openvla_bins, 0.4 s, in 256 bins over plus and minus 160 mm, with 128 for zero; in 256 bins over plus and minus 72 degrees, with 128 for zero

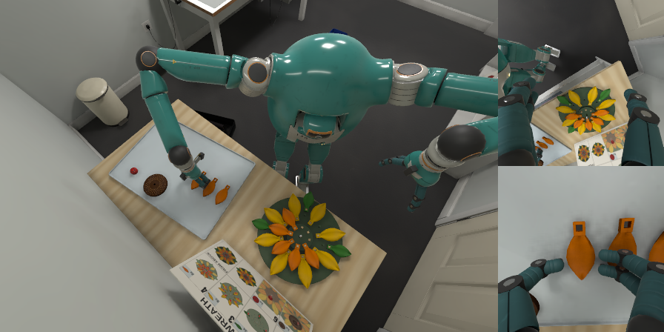R -224 62 991, 5 42 91, 84 47 -26, 45, tips 0 -32 130, 12 31 130, -12 31 131. L 439 53 674, 6 42 90, 24 87 -42, 126, tips 0 75 145, 12 -74 147, -12 -74 147. Base. Camera 1711, -5 -43 -90

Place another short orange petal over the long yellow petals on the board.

128 134 139 128 128 129 92 128 128 128 128 128 128 128 128 128 128 128 128 128 128 128 255 128 128 128 128 128 128 128 128 128 128 128 128
